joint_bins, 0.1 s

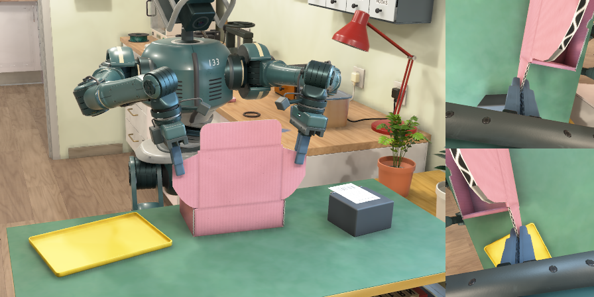R joints 92 20 -68 52 -94 102 -60, 609 -148 178, 2 19 -98, 100 5 2, 2. L joints 95 21 -77 53 -87 98 -59, 606 151 180, 1 -19 -98, -100 3 -2, 2. Torso joints 363. Base. Camera 1960 -426 697, -91 26 -32, 27 96 2

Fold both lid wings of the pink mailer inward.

127 131 128 135 128 127 143 0 127 132 128 137 127 126 144 0 128 128 128 128
